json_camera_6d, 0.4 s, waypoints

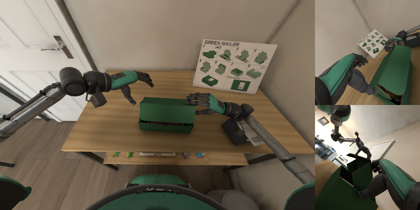R 160 14 496, -83 12 54, -51 -53 -67, 86, tips 15 -1 125, 21 103 125, 4 97 126, -12 95 122, -27 93 108. L -63 -48 429, 39 42 82, -68 74 -5, 86, tips 15 3 124, 21 -97 125, 4 -97 125, -12 -98 122, -28 -98 106. Base. Head 1 45. Camera 519, 0 -63 -77
{"right": {"position": [0.160, 0.014, 0.496], "rotation": [-0.204, 0.838, -0.506, -0.515, -0.532, -0.673], "gripper": 0.086, "thumb": [0.015, -0.001, 0.125], "index": [0.021, 0.103, 0.125], "middle": [0.004, 0.097, 0.126], "ring": [-0.012, 0.095, 0.122], "little": [-0.027, 0.093, 0.108]}, "left": {"position": [-0.063, -0.048, 0.429], "rotation": [0.624, 0.533, -0.571, -0.675, 0.736, -0.052], "gripper": 0.086, "thumb": [0.015, 0.003, 0.124], "index": [0.021, -0.097, 0.125], "middle": [0.004, -0.097, 0.125], "ring": [-0.012, -0.098, 0.122], "little": [-0.028, -0.098, 0.106]}, "base": [0.000, 0.000, 0.000], "head": [0.012, 0.789]}

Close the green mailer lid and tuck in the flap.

{"right": {"position": [0.160, 0.014, 0.496], "rotation": [-0.203, 0.839, -0.505, -0.514, -0.531, -0.674], "gripper": 0.076, "thumb": [0.015, 0.005, 0.125], "index": [0.021, 0.096, 0.127], "middle": [0.004, 0.094, 0.126], "ring": [-0.012, 0.093, 0.122], "little": [-0.028, 0.094, 0.108]}, "left": {"position": [-0.020, -0.039, 0.427], "rotation": [0.795, 0.407, -0.449, -0.574, 0.744, -0.342], "gripper": 0.086, "thumb": [0.015, 0.004, 0.124], "index": [0.021, -0.097, 0.125], "middle": [0.004, -0.097, 0.125], "ring": [-0.012, -0.098, 0.122], "little": [-0.028, -0.098, 0.105]}, "base": [0.000, 0.000, 0.001], "head": [0.009, 0.788]}
